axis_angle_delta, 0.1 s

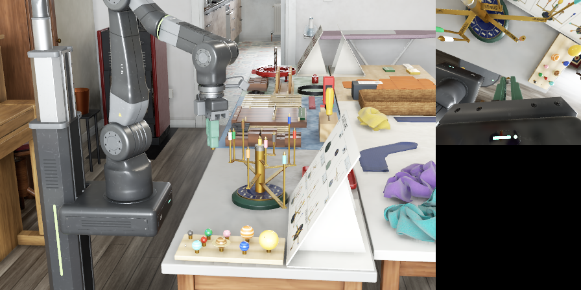R 356 -224 990, 0 -1 -100, 49 -87 1, 10. Camera 566 -1750 1435, -12 95 -28, 99 12 -2

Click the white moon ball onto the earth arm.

position: 0.9 4.9 2.1; rotation: 0.14 -0.07 0.99 4.6; gripper: 0.0
